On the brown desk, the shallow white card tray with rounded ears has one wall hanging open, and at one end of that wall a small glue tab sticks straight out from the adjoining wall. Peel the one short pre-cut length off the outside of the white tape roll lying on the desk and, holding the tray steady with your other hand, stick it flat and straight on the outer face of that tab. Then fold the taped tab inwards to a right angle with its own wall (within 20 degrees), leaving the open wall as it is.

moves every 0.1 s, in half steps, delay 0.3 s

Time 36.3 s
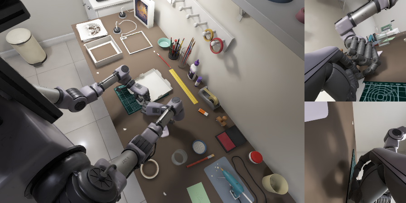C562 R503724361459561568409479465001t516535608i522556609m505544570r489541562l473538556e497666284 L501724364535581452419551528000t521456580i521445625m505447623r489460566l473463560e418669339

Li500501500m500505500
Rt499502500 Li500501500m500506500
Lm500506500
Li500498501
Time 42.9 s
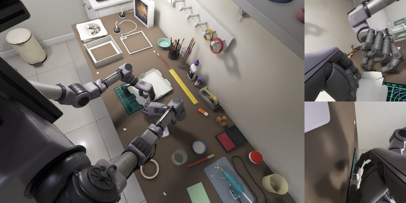C562 R506724361464563569407484467014t515526609i523566610m505544574r489540566l473538559e497666283 L509723372540581457416551517000t521456580i521446626m505448623r489460566l473463560e422666344

R494500501500526500500 Lm500502498
R496500500500526500500 Lm500501498
R497500499500528500500
R497500499500528500500
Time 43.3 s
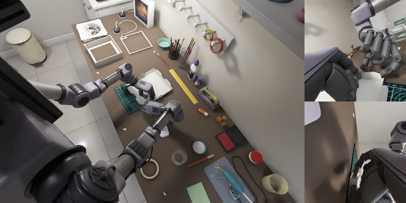C562 R506724363473563573404484479014t515526609i523566610m505544574r489540566l473538559e492670278 L509723372540581457416551517000t521456580i521446626m505449624r489460566l473463560e422666344

R498500501503524501500 Lm500503500
R499502503502516499500 Lm500506500
R500502504
R500500504 Lm500506500
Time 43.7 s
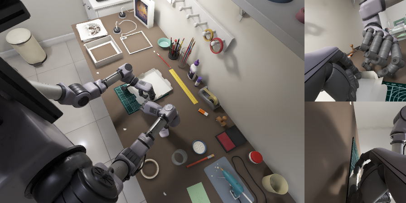C562 R506724363489563576401484499014t515526609i523566610m505544574r489540566l473538559e485674271 L509724372540581457415550517000t521456580i521446626m505446623r489460566l473463560e422666344

R502500504 Lm500506500
R504500503
R504500503
Lm500504499
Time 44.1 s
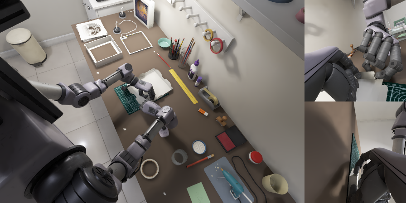C562 R506724364495563578401484506014t515526609i523566610m505544574r489540566l473538559e483674270 L509723372540581457415551517000t521456580i521446626m505448624r489460566l473463560e422666344

Lm500503498
R495502496 Lm500501497
R493500495 Lm500500498
R490498494 Lm500501498
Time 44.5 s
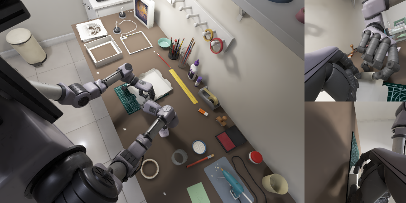C562 R507724365495563578401484506014t515526609i523566610m505544574r489540566l473538559e484674270 L509723372540581457416551517000t521456580i521446626m505449624r489460566l473463560e422666344

R491496496 Lm500503500
R494498496 Lm500506500
hold
Lm500506500
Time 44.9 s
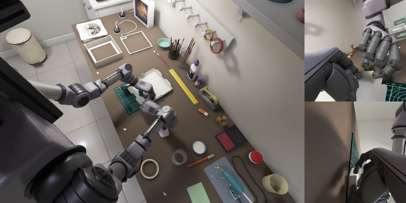C562 R506723364495563578401484506014t515526609i523566610m505544574r489540566l473538559e482674270 L509724372540581457415550517000t521456580i521446626m505446622r489460566l473463560e422666344

Lm500506500
R497500499t500498500i500502500 L491512496m500506500
R497496499t500494500i500506500 L491508496
R498490496t500491501i501509500 L490500498m500505499
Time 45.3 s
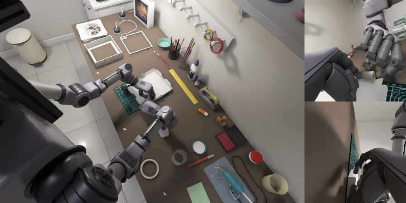C562 R506723364495563578401484506014t515526609i523566610m505544574r489540566l473538559e482675269 L509724372540581457415551517000t521456580i521446626m505448623r489460566l473463560e422666344

R502476490t500490502i501510502 L487480505m500504497
R509462482t500490505i501510506 L484456513m500501498
R525452469t500491508i500507508 L482434523m500497499
R538450456i500505506 L478426527m500496501
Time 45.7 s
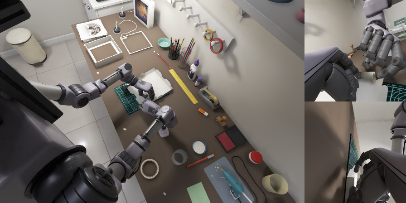C562 R505722364495563578401484506022t515521609i523572610m505544574r489540566l473538559e481675269 L508723372539581457415550517000t521456580i521446626m505450625r489460566l473463560e422666343

R540462455t500498503 L480434526
R534476465t500499501i500501501 L485452519
R518490482 L492474511
hold
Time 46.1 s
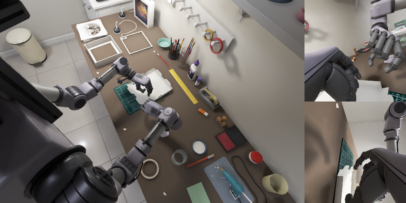C562 R510712357495563577401485506039t515509617i524583618m505544574r489540566l473538559e483676262 L504710377539582457415549517000t521456580i521446626m505450623r489460566l473463560e417669342

hold
hold
hold
hold
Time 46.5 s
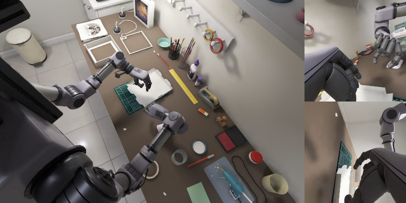C562 R515709353495563577401484506041t515508618i524584619m505544574r489540566l473538559e488676258 L502704379539582457415549517000t521456580i521446626m505448623r489460566l473463560e416669343

R503500501
hold
hold
hold
hold
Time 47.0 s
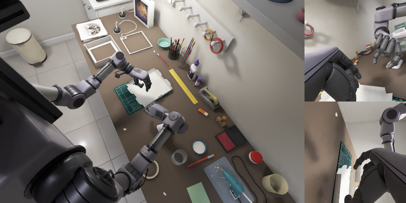C562 R515709353495563578401484506041t515508618i524584619m505544574r489540566l473538559e488676258 L502704379539582457415549517000t521456580i521446626m505448623r489460566l473463560e416669343

hold
hold
hold
hold
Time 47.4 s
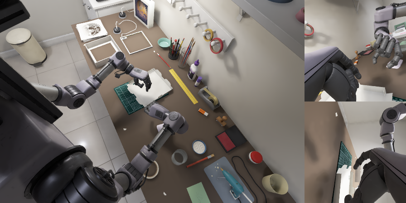C562 R515709353495563578401484506041t515508618i524584619m505544574r489540566l473538559e488676258 L502704379539582457415549517000t521456580i521446626m505448623r489460566l473463560e416669343

hold
hold
hold
hold
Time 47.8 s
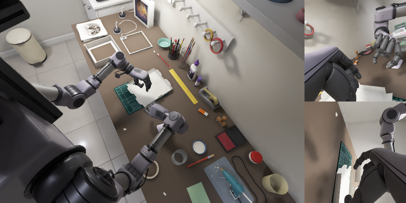C562 R515709353495563578401484506041t515508618i524584619m505544574r489540566l473538559e488676258 L502704379539582457415549517000t521456580i521446626m505448623r489460566l473463560e416669343

done
